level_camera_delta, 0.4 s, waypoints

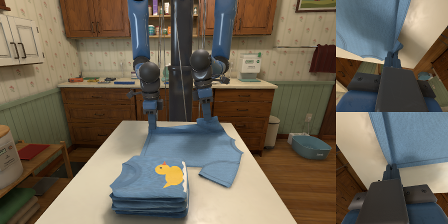R -67 298 676, 1 100 8, -9 8 -99, 5. L 156 255 662, 17 98 -2, 7 1 100, 5. Base. Camera 1180, 0 33 94, 100 1 0

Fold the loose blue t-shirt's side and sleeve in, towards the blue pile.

R500500493507500499502 L499502478507517501502 B500500500
